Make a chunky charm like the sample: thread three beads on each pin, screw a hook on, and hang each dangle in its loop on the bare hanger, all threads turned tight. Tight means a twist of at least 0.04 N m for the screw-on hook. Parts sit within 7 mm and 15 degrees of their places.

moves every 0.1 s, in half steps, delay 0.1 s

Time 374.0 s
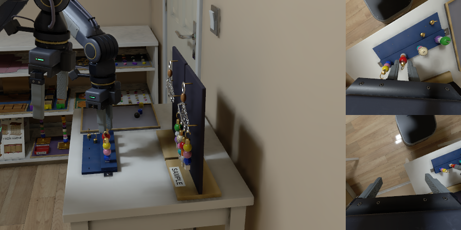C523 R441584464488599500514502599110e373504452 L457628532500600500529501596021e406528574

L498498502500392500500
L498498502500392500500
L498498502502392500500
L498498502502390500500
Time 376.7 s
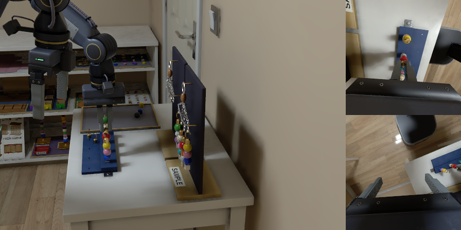C523 R441584464488599500514502599110e373504452 L458628532500600500401500488011e397524554

L498500502498610502500
L496500502500608500500
L496500500500608500500
L496500500500610500500
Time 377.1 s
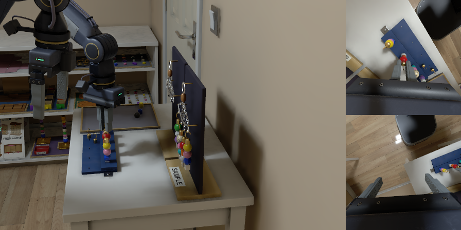C523 R441584464488599500514502599110e373504452 L457628532500600500422500563011e400524562

L498500502500610500500
L498500502500608500500
L498500502500610502500
L498500502500608502500
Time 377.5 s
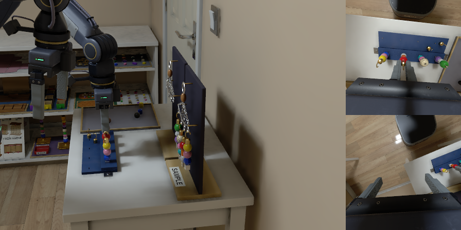C523 R441584464488599500514502599110e373504452 L457628532500600500492500600011e403525569

L498500502500608500500e518518537
L498500502500608500500
L498500502500610500500
L498500502500610500500
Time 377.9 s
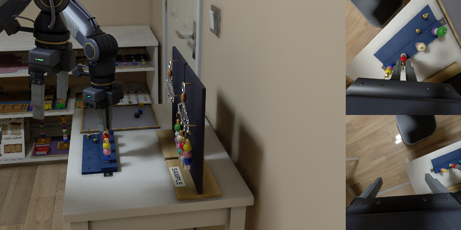C523 R441584464488599500514502599110e373504452 L457628532500600500566500575011e407529576

L498500502500608500500
L498500502500608500500
L498500502500610500500
L498500502500610500500
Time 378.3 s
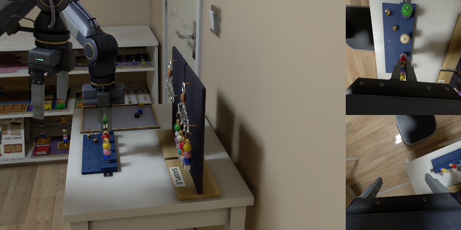C523 R441584464488599500514502599110e373504452 L457628532500600500600500504011e409532582

L498500502500608500500
L498500502500610500500
L498500502500610500500
L498500502500610500500
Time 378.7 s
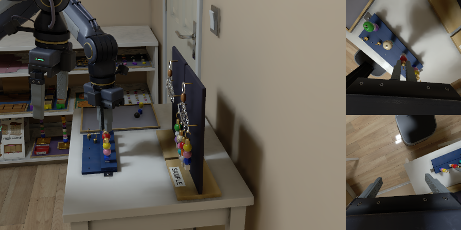C523 R441584464488599500514502599110e373504452 L457628532500600501573500431011e412536587

L498500502500606500500
L498500502500588502500e513526519
L498500502500564502510
L498500502500534500500
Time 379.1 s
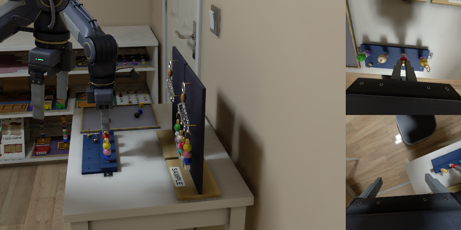C523 R441584464488599500514502599110e373504452 L457628532500600500511500401011e414541591

L498500500500512500500
L498500500
L498498500500496500500
L498498502500476500500
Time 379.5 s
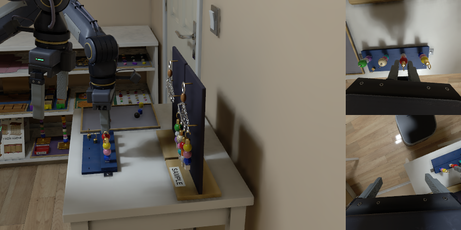C523 R441584464488599500514502599110e373504452 L458628532500600500501500400021e415542591

L498498502500452498500
L498498500500426498500
L496498500500404500500
L498498502500392500500
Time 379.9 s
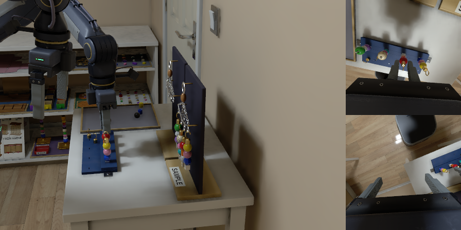C523 R441584464488599500514502599110e373504452 L457628532500600500542500409021e414540590

L498498502500390500500
L498498502500390500500
L498498500500390498500
L498498500500390498500e491486479
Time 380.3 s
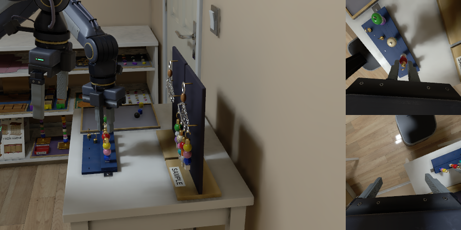C523 R441584464488599500514502599110e373504452 L457628532500600500595500467021e411535585

L498500502500392500500
L500500504500392500500
L498498500500392500500
L498498500500390500500
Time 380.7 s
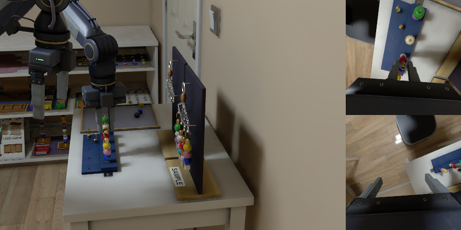C523 R441584464488599500514502599110e373504452 L458628532500600500589500546021e409531581

L498498502500392500500
L498498502500392500500
L498498502500392500500
L498498500500390500500
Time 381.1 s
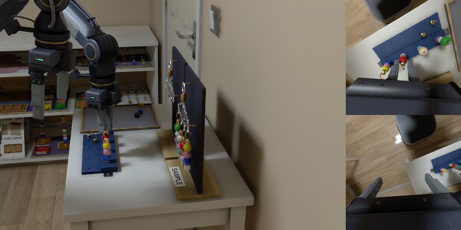C523 R441584464488599500514502599110e373504452 L457628532500600500529500596021e406528574

L498498502500392500500
L498498502500392500500
L498498502500392500500
L498500502502390500500
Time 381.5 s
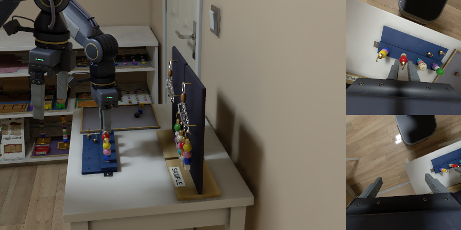C523 R441584464488599500514502599110e373504452 L458628532500600499450500587021e403525567

L498500502502392500500
L498498500500392498500e488496469
L498498500500392498500
L496498502500390500500
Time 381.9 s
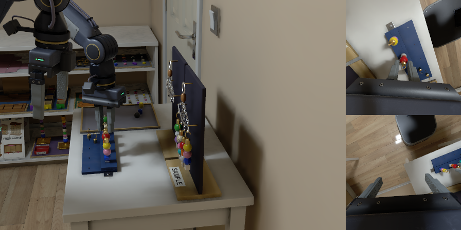C523 R441584464488599500514502599110e373504452 L458628532500600500403500525021e400524560

L498498502500394500500
L498498502500414498500
L498500502500438498500
L498500502500468500500
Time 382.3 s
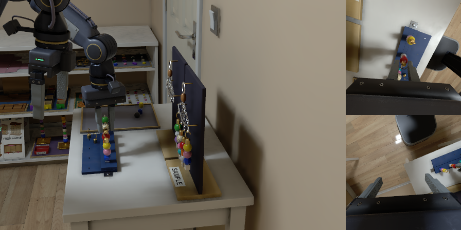C523 R441584464488599500514502599110e373504452 L457628532500600500410500457021e397524553

L498498502500490500500
hold
L498498502500500500479
hold
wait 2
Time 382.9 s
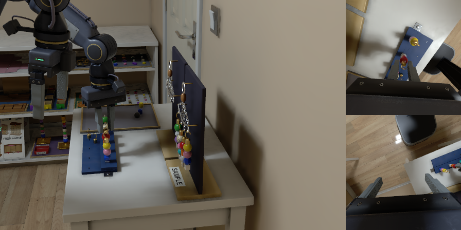C523 R441584464488599500514502599110e373504452 L457628532500600500414500448021e396524551

hold
hold
hold
hold
L498498502500522500500
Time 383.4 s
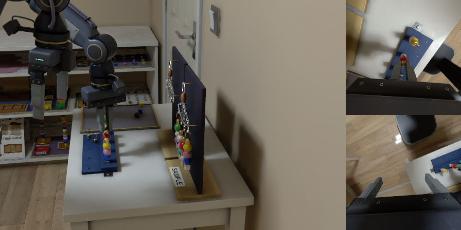C523 R441584464488599500514502599110e373504452 L457628532500600500414500448012e396524551

L498498502500548500500
L498498502500578500500
L498498502500598500500
L498500502500606500500
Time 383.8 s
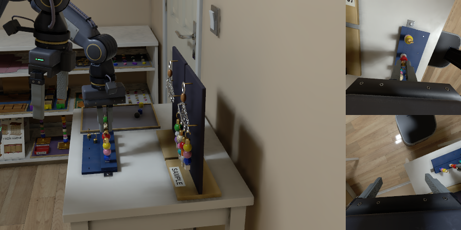C523 R441584464488599500514502599110e373504452 L457628532500600500402500479012e397524554

L498500502500608500500
L498500502500608500500
L498500502500610502500
L498500502500608502500
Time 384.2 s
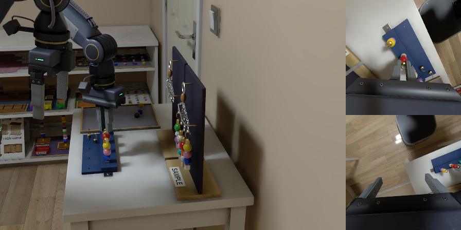C523 R441584464488599500514502599110e373504452 L458628532500600500417500555012e400524562

L498500502500608500500
L496500502500610500500
L496500502500610500500e520514539
L498500502500608502500
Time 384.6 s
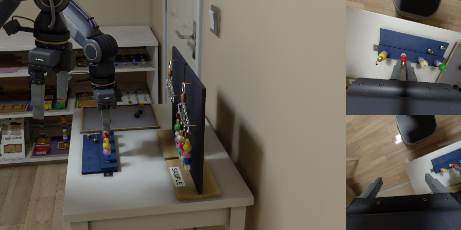C523 R441584464488599500514502599110e373504452 L457628532500600500482500598012e404526569

L498500502500608502500
L498500502500608500500
L498500502500610500500
L498500502500608500500
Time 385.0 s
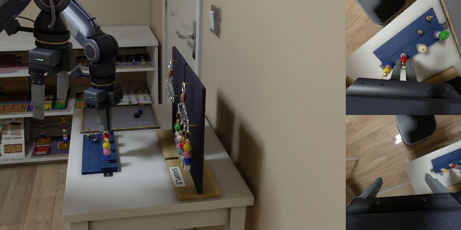C523 R441584464488599500514502599110e373504452 L457628532500600500558500581012e407529577

L498500502500608500500
L498500502500608500500
L498500502500608500500
L498500502500610500500
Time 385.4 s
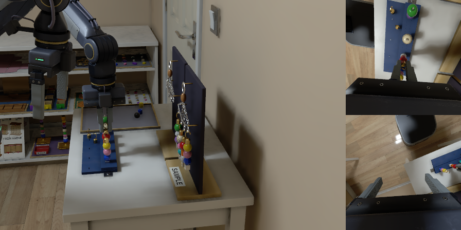C523 R441584464488599500514502599110e373504452 L457628532500600500599500514012e410533582

L498500502500610500500
L498500502500608500500
L498500502500608500500
L498500502500610500500e513528525
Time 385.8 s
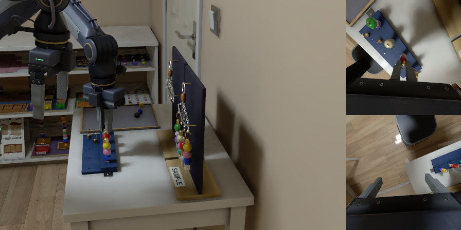C523 R441584464488599500514502599110e373504452 L457628532500600500579500439012e412536587

L498500502500604500500
L498500502500586500500
L498500502500564500510
L498500502500534500500
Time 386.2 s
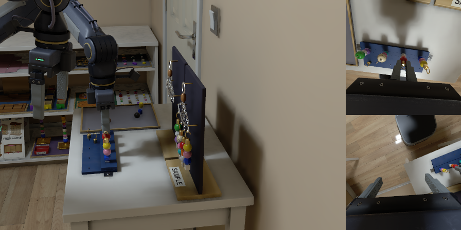C523 R441584464488599500514502599110e373504452 L458628532500600500517500401012e414541591

hold
hold
hold
L498498500500500500500
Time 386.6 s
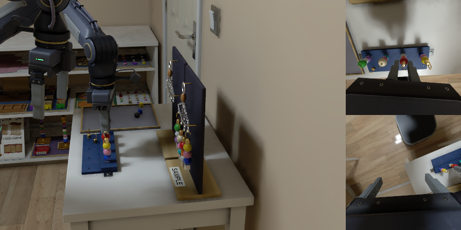C523 R441584464488599500514502599110e373504452 L458629532500600500502500400022e415542592

L498498500500496500500
L498498500500478500500
L498498500500456500500
L498498502500428500500
L498498502500404500500
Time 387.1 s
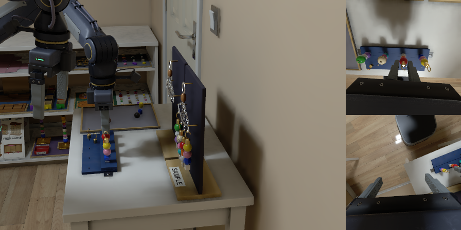C523 R441584464488599500514502599110e373504452 L458629532500600500518500402022e414541591

L496498502500394500500
L498498500500394498500
L498498502502396500500e493486482
L498498502500394500500
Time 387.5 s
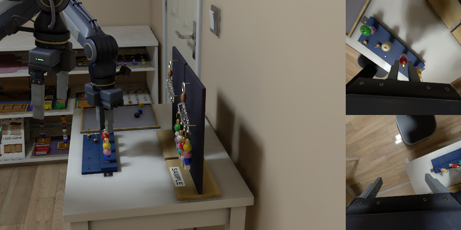C523 R441584464488599500514502599110e373504452 L457629532500600500579500439022e412536587

L498498502500392500500
L498498500500392500500
L498498500500394500500
L498500502500392500500
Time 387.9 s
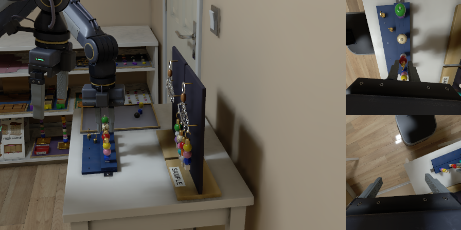C523 R441584464488599500514502599110e373504452 L457628532500600500599500513022e410533582

L498498502500392500500
L498498502500396500500
L498498500502394500500
L498500500502392500500
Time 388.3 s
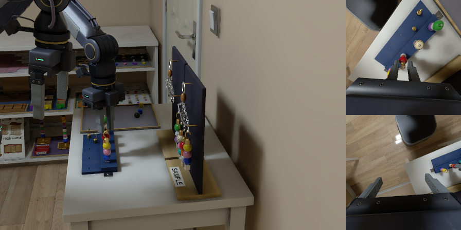C523 R441584464488599500514502599110e373504452 L458628532500600499561501579022e407529577

L498498500500392498500
L498498502500392498500e489490477
L498498502500394500500
L498500502500394500500
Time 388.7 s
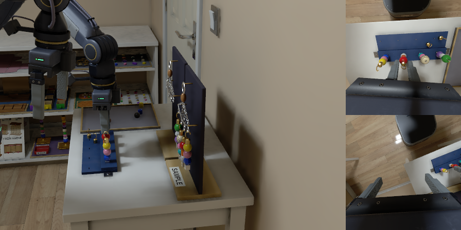C523 R441584464488599500514502599110e373504452 L457628532500600500487500599022e404526570

L498498502500394500500
L496498502500394500500
L498498502500394498500
L498500502500396498500
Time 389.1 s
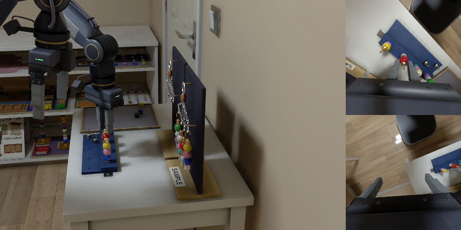C523 R441584464488599500514502599110e373504452 L457628532500600500421500561022e401525564

L498500502500414500500
L498498502500438500500
L498498502500468500500
L498498502500488500500
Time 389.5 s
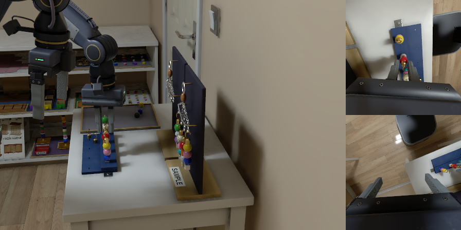C523 R441584464488599500514502599110e373504452 L457629532500600500400500504022e399524557

hold
L498498500500500500479
hold
hold
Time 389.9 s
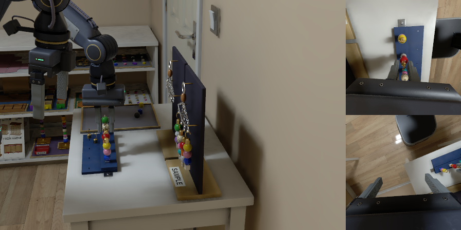C523 R441584464488599500514502599110e373504452 L457629532500600500400500498022e399524557

hold
hold
hold
hold
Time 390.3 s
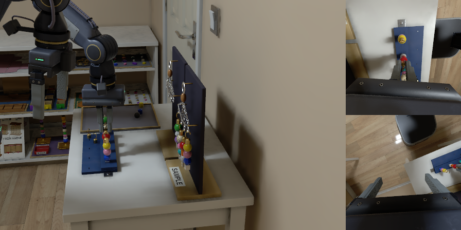C523 R441584464488599500514502599110e373504452 L457629532500600500400500498011e399524557

hold
L498498502500524498500
L498498502500550500500
L498498502500578500500
L498498502498598500500
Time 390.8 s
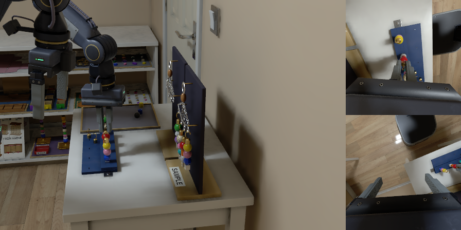C523 R441584464488599500514502599110e373504452 L457629532500600500401500516011e399524558

L498498502498608500500
L498498502500610500500
L498498502500610500500
L498498502500612500500
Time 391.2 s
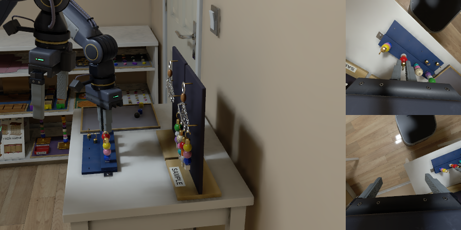C523 R441584464488599500514502599110e373504452 L457628532500600500439500579011e402525565

L498498502500612500500
L498498502500610500500
L498500502500612500500
L498500502500610500500
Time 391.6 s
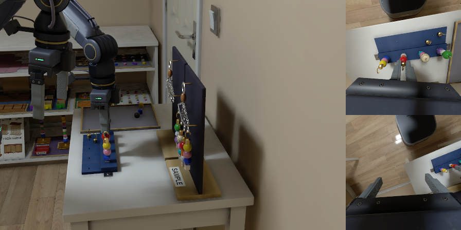C523 R441584464488599500514502599110e373504452 L457628532500600499517501599011e405527573

L498500502502610500500e518522533
L498498502500612500500
L498498502500612500500
L498498502500612500500
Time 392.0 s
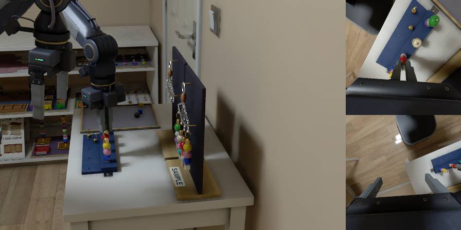C523 R441584464488599500514502599110e373504452 L457628532500600500583500555011e409531580

L498500502500610500500
L498500502500612500500
L498500502500612500500
L498498502500608500500
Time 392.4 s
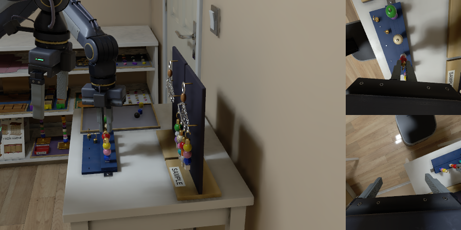C523 R441584464488599500514502599110e373504452 L457628532500600500597500477011e411535585

L498498502500598500500
L498498502500584500500
L496498502500564500500
L496498502500550500500
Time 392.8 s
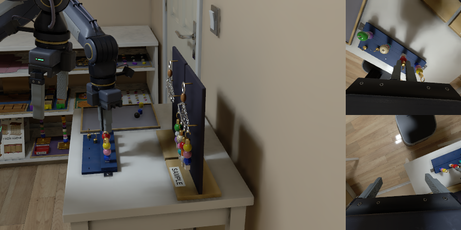C523 R441584464488599500514502599110e373504452 L458628532500600500558500419011e413539589

L498498500500532500500
L498498500500514500500
L498498502500508500500
L498498502500508500500
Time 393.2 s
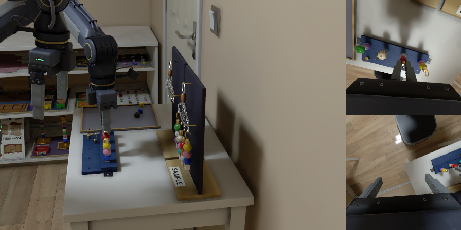C523 R441584464488599500514502599110e373504452 L457628532500600500536500407011e414540590

L498500502500508500500
L498498502500500500500
hold
hold
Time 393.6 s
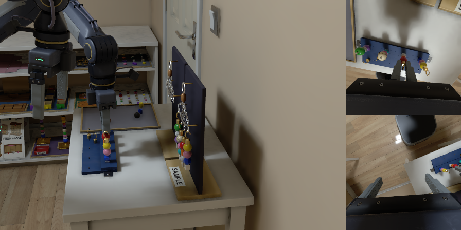C523 R441584464488599500514502599110e373504452 L457628532500600500532500405011e414540590

hold
hold
L498498502500500500510
hold
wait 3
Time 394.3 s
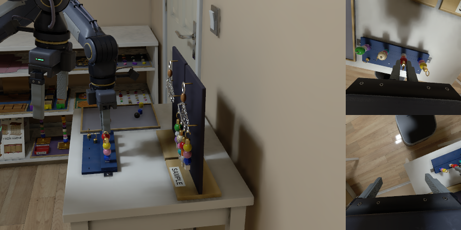C523 R441584464488599500514502599110e373504452 L457628532500600500533500406021e414540590

L498492500
L498484500
L498470502
L496458502
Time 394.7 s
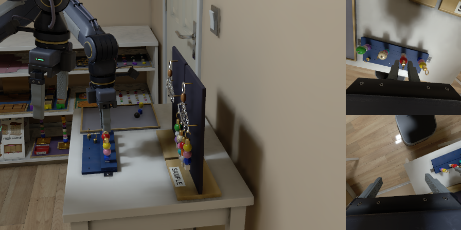C523 R441584464488599500514502599110e373504452 L457627532500600500533500406021e413539590

L489460513500504500500
L480468531500508500500
L469484550500512500500
L460500568500516500500
